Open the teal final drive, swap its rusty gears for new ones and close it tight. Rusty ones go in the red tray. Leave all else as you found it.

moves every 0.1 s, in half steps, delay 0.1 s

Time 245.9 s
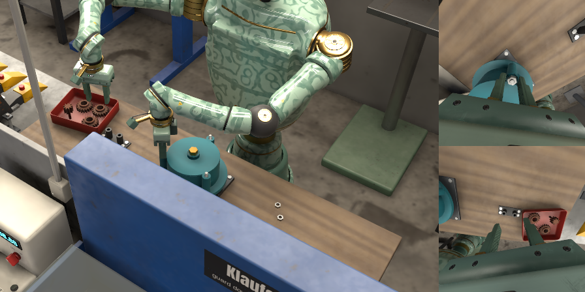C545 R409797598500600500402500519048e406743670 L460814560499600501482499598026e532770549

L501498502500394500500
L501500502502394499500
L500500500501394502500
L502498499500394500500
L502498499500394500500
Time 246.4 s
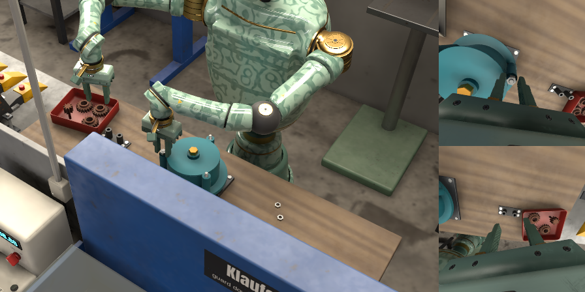C545 R409797598500600500402500519048e406743670 L460814560498600501407498537026e532764547

L501498502500394500500
L501498502501394502500
L501498502501394502500
L503498501502394499500
L500498500502396499500
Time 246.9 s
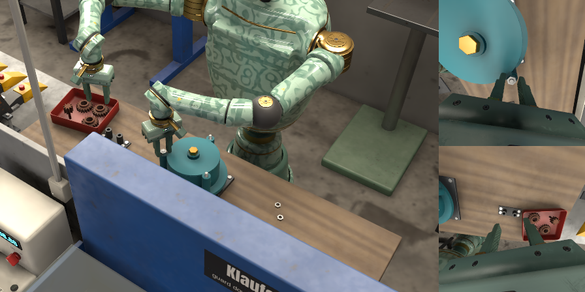C545 R409797598500600500402500519048e406743670 L460814560498600500419499441026e532758545

L500500500500396500500
L501500502500394500500
L503498501500394500500
L501498502501394502500
L500498500501394502500
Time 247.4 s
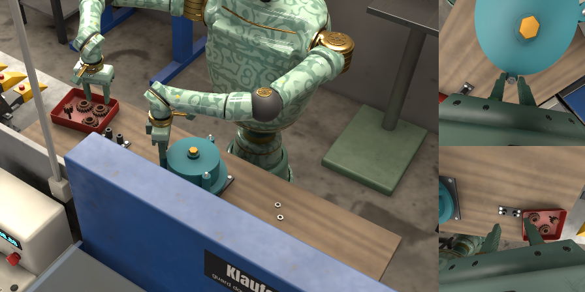C545 R409797598500600500402500519048e406743670 L460814560499600500506500400026e532751545

L500498500502394499500
L501498502502394499500
L501498502500394500500
L503498501500394500500
L502498499500402500500
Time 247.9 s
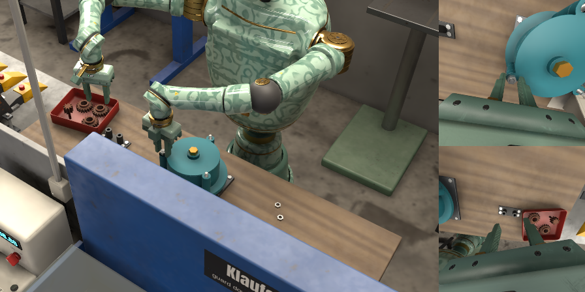C545 R409797598500600500402500519048e406743670 L460814560499600501588501452026e531744546

L500498500500438500500
hold
hold
L500500500500500500474
hold
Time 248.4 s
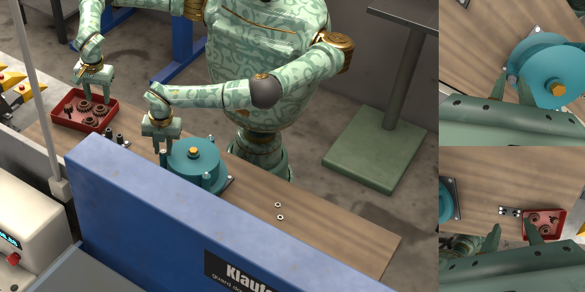C545 R409797598500600500402500519048e406743670 L460814560499600501599501488026e530741547

L501498502
hold
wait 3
L501498502501546502500
L501500502501590502500
L501500502500606500500
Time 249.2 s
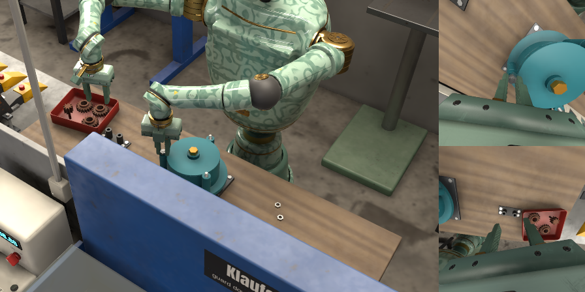C545 R409797598500600500402500519048e406743670 L460814560499600501597501475016e530742546

L501500502500606500500
L503500501500606500500
L503500501500606500500
L503500501500606500500
L503500501500606500500e503520498
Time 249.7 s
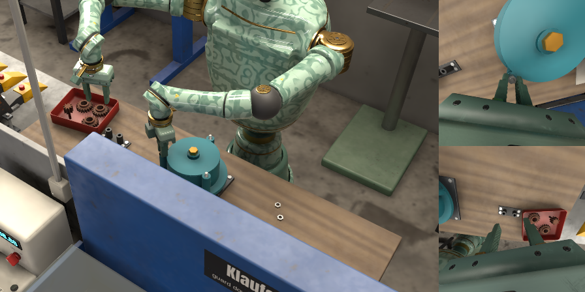C545 R408797598500600500402500519048e406743670 L459814560499600501530501405016e531750545

L503500501500606500500
L502500499500606500500
L502500499498606501500
L502500499498606501500
L502500499500606500500
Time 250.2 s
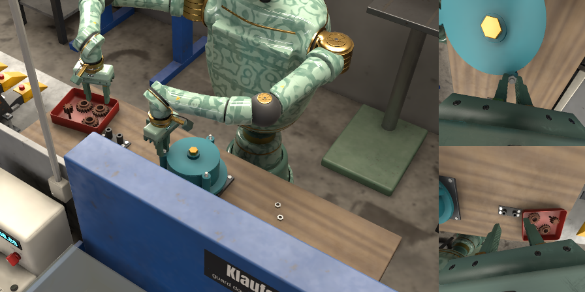C545 R409797598500600500402500519048e406743670 L460814560499600501436500423016e532757545

L501500497500606500500
L501500497498606501500
L501500497498606501500
L501500497498606501500
L501500497498606501500
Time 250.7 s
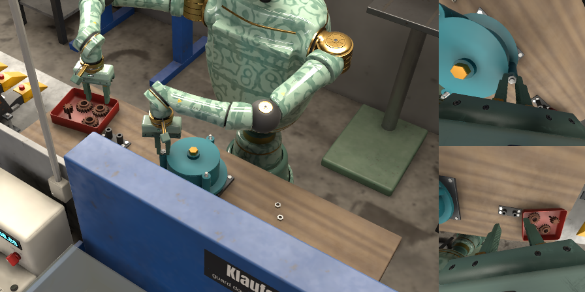C545 R409797598500600500402500519048e406743670 L460814560499600501401499514016e532763546

L499500498498606501500
L499500498498606501500
L499500498498606501500
L499500498498606501500
L497500499498606501500
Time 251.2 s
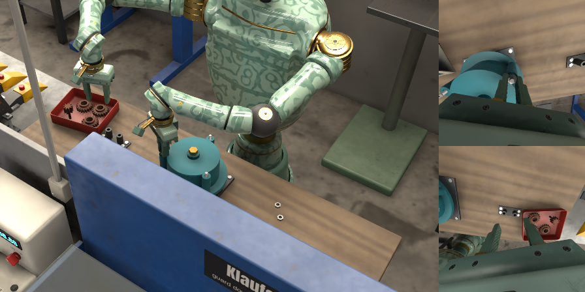C545 R409797598500600500402500519048e406743670 L460814560499600501458498591016e532769548

L497500499498606501500
L497500499498606501500
L497500499498598501510
L497500499498562501500
hold
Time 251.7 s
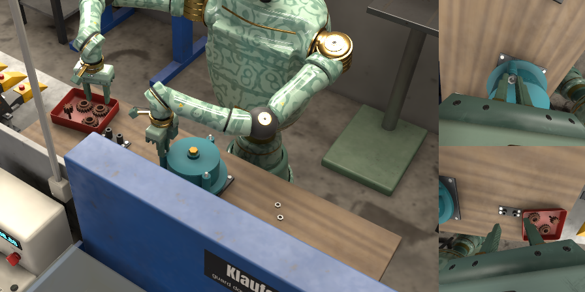C545 R409797598500600500402500519048e406743670 L460814560499600501553499585016e531773551

hold
hold
hold
hold
hold
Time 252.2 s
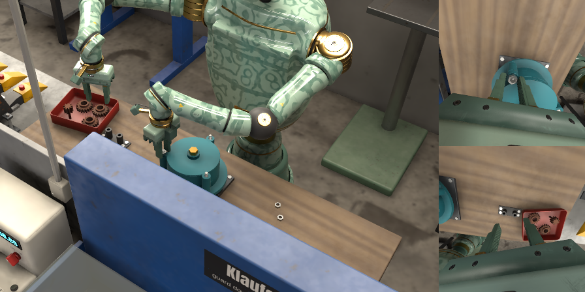C545 R409797598500600500402500519048e406743670 L460814560499600501561500580026e531774551

L502500503500492500500
L501500502500456500500
L500498500501416502500
L500498500501398502500
L503498501500394500500
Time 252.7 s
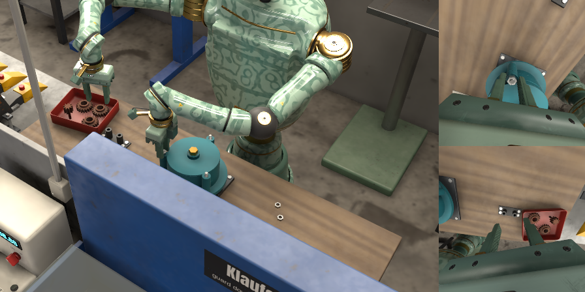C545 R409797598500600500402500519048e406743670 L460814560498600501531500595026e531772550

L501498502500394500500
L500498500501394502500
L500498500501394502500
L503500501502394499500
L503498501502394499500
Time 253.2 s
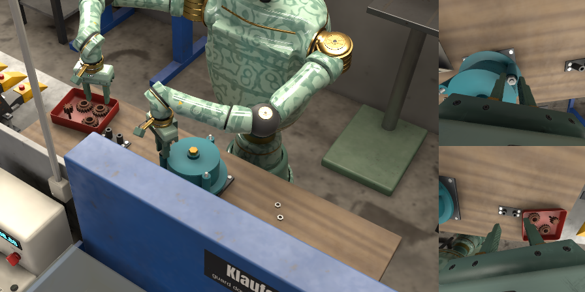C545 R409797598500600500402500519048e406743670 L460814560498600501437498577026e532767547

L500498500500394500500
L500498500500394500500
L501500502500394500500
L503500501500394500500
L500498500501394502500
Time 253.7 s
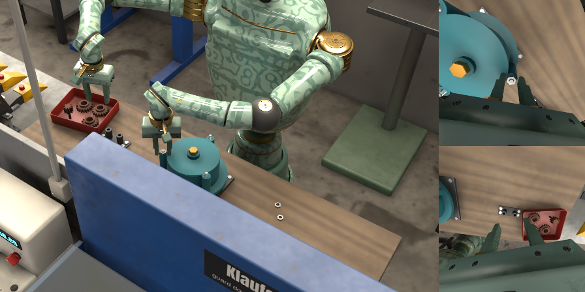C545 R409797598500600500402500519048e406743670 L460814560499600501401499488026e532760546

L501498502501394502500
L501498502500394500500
L500498500500394500500
L501498502502394499500
L503498501502394499500
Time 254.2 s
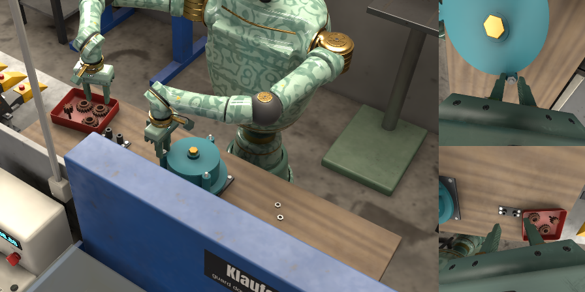C545 R409797598500600500402500519048e406743670 L460814560498600500457500409026e532754545

L502498499500394500500
L500498500500394500500
L501498502501394502500
L501500502501394502500
L502498499500394500500
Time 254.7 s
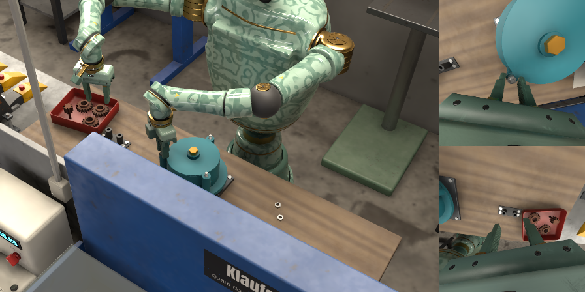C545 R409797598500600500402500519048e406743670 L460814560499600501554501416026e531747545

L500498500500394500500
L501498502500402500500
L501498502500440500500
L501498502500480500500
hold
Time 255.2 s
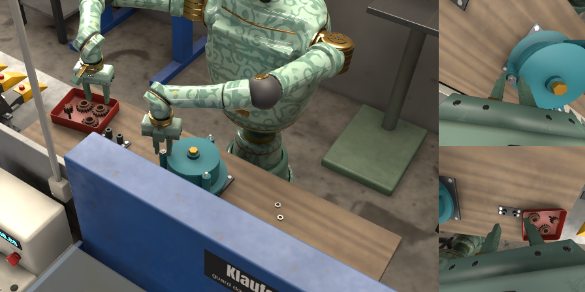C545 R409797598500600500402500519048e406743670 L460814560499600500599501486026e530741547

L500500500501500502474
hold
hold
hold
L500500500500508500500
